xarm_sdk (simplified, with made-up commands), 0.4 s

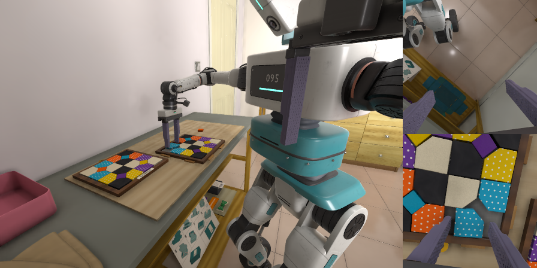R 365 -401 842, 5 5 -100, 77 64 7, 68. L 321 300 1081, 0 0 -100, 0 100 0, 128. Base. Camera 534 411 1180, -35 -87 -34, -92 38 -4
right.set_servo_cartesian([364.8, -401.2, 842.2, 175.9, -0.4, 129.9])
right.set_gripper_position(448)
left.set_servo_cartesian([321.3, 299.9, 1081.3, -180.0, 0.1, -179.9])
left.set_gripper_position(850)
base.move(0.0, 0.0, 0.0)

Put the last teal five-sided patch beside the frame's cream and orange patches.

right.set_servo_cartesian([363.9, -402.6, 853.3, 180.2, -0.4, 129.9])
left.set_servo_cartesian([321.5, 300.0, 1081.2, -180.0, 0.0, -179.9])
base.move(0.2, -0.1, 0.0)
